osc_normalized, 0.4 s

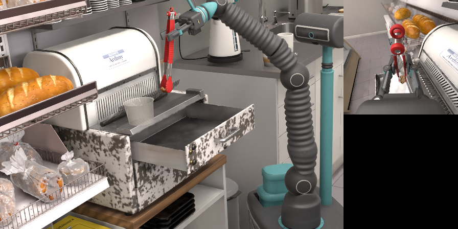R 112 -479 389, 45 -84 -29, -88 -48 1, 22. Camera 1938 -754 744, -94 14 -32, 17 98 -8

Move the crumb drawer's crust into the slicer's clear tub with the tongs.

[0.063, -0.394, 0.008, -0.031, -0.034, -0.125, 0.63]
